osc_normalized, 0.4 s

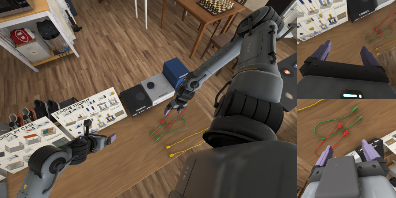R 189 -379 217, 10 25 -96, 70 67 25, 94. L 443 -33 337, 11 -42 -90, -92 -39 7, 94. Base. Camera 191 -54 980, 22 -39 -90, -87 -50 0

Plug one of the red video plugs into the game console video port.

[-0.180, -0.004, -0.172, 0.288, 0.297, -0.890, -1.00, 0.000, 0.000, 0.000, 0.000, 0.000, 0.000, -1.00, 0.000, 0.000, 0.000]
